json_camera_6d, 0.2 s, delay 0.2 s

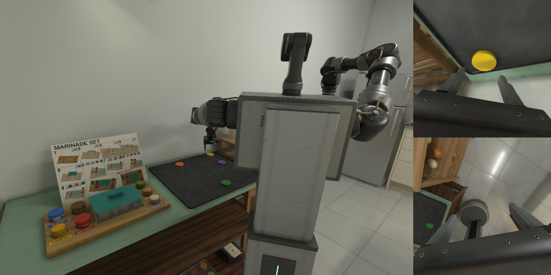R 678 -122 1194, -3 95 30, 98 9 -20, 110. L 28 90 1607, -5 73 68, -100 -1 -6, 71. Base. Camera 1402, 3 -95 -30
{"right": {"position": [0.678, -0.122, 1.194], "rotation": [0.220, -0.286, 0.933, 0.975, 0.091, -0.202], "gripper": 0.110}, "left": {"position": [0.028, 0.090, 1.607], "rotation": [0.041, 0.683, -0.729, -0.998, -0.007, -0.063], "gripper": 0.071}, "base": [0.000, 0.000, 0.000]}

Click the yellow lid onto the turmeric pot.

{"right": {"position": [0.678, -0.122, 1.193], "rotation": [0.220, -0.286, 0.933, 0.975, 0.091, -0.202], "gripper": 0.110}, "left": {"position": [0.028, 0.118, 1.614], "rotation": [0.041, 0.683, -0.730, -0.998, -0.007, -0.063], "gripper": 0.071}, "base": [0.000, 0.000, 0.000]}
